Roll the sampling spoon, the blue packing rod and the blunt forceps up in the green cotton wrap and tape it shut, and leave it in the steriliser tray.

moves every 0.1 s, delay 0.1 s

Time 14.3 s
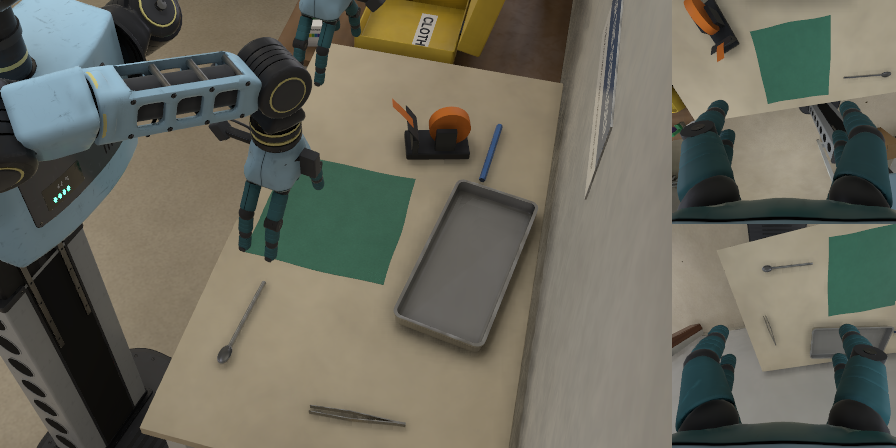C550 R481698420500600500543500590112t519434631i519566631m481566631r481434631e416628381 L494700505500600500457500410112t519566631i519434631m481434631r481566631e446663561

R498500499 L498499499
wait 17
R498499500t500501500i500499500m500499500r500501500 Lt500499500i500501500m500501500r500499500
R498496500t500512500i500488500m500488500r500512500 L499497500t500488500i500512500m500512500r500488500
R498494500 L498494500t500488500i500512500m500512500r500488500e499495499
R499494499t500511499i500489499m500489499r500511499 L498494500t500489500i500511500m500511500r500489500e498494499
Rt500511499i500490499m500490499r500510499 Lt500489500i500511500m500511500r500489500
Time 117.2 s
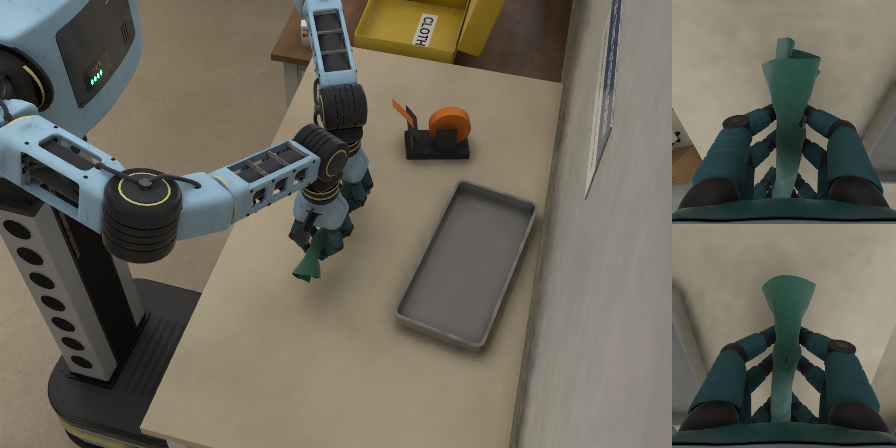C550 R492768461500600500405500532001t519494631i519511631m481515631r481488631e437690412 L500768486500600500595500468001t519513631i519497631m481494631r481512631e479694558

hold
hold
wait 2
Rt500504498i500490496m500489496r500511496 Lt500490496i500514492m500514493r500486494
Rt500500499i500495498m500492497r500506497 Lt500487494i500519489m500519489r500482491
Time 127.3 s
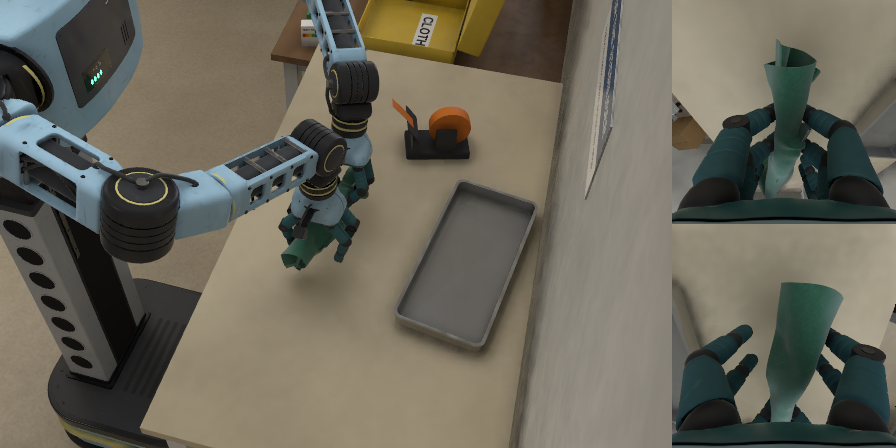C550 R491765461500600500405500532067t519458631i519541631m481541631r481459631e437689411 L500765486492597475595500470000t519513631i519497631m481495631r481512631e478697570

L497499501500494500500
L497499500500494500500
Rm500501500 L497499500500493500500
R498500500 L498499501500494500500
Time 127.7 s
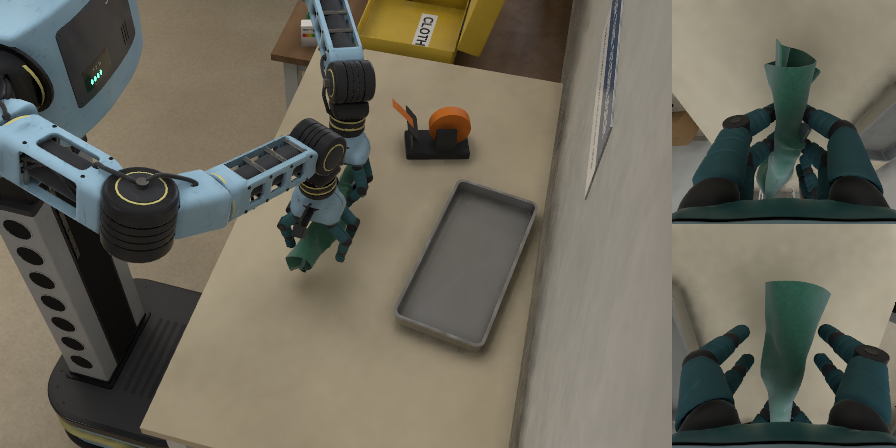C550 R491765461500600500405500532071t519456631i519543631m481543631r481456631e437689411 L500765486494597475597500477000t519513631i519497631m481495631r481512631e478697571

L498499501
hold
L499499500500499500500
hold
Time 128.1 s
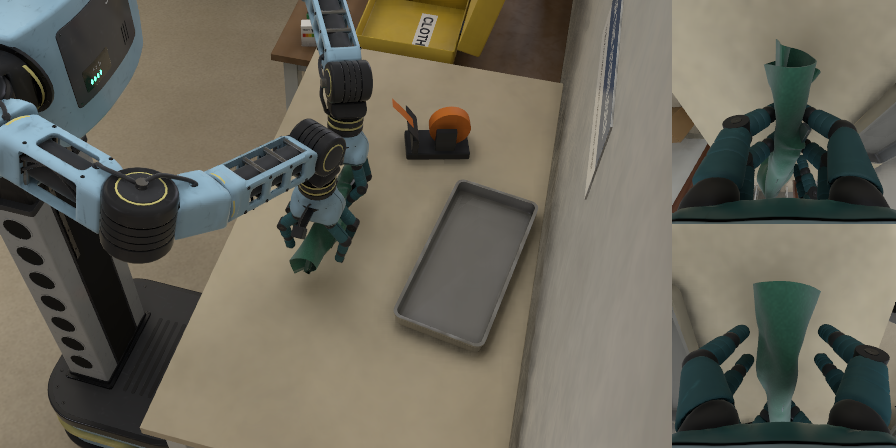C550 R491765461500600500405500532071t519456631i519543631m481544631r481456631e437689411 L499765486495597475598500481000t519513631i519497631m481495631r481512631e478697572

L499499500
hold
hold
hold
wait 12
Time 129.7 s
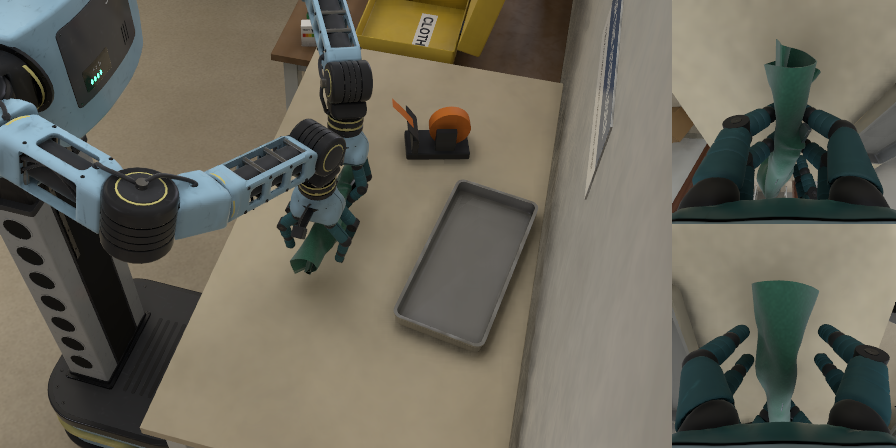C550 R491765461500600500405500532071t519456631i519543631m481544631r481456631e437689411 L500765486495597475598500481000t519513631i519497631m481495631r481512631e478697572

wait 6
R498499499501500499500t500499500i500501500m500501500r500499500
R495500491508500498500t500496500i500505500m500504500r500496500
R491500482515500496500t500496500
R488501474520500494500
